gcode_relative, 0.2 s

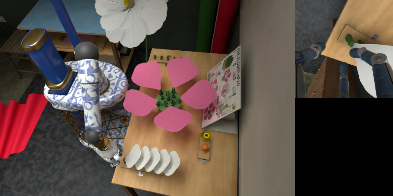R 296 -391 877, 16 -1 -99, 99 0 16, 44, tips 0 -48 148, 18 11 147, -18 10 147. Base. Camera 635 -702 1933, -21 53 -82, 97 21 -11

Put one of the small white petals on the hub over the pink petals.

G91 G1 X0.0 Y0.0 Z0.0 A0.0 B0.0 C0.0 S51.4
M100 (thumb) 0.0 -6.4 -1.6
